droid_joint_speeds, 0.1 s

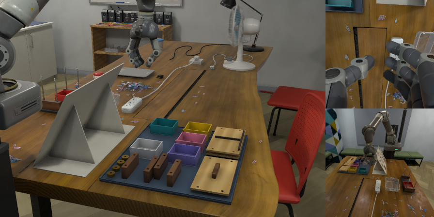R joints 32 40 15 78 -29 77 -129, 653 -232 246, 0 6 -100, 0 100 6, 17, tips 0 -21 175, 30 19 178, 0 20 178, -30 19 178. Torso joints 752. Base. Camera -765 -788 609, 89 30 -35, 32 -95 0

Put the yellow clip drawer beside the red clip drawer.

[0.34, 0.04, -0.04, 0.03, 0.03, -0.07, -0.35, 0.88, 0.000, 0.000, 0.000, 0.000, 0.000, 0.000, 0.000, 0.000, 0.000, 0.000, 0.000, 0.000, 0.000, 0.000, 0.000, 0.00]
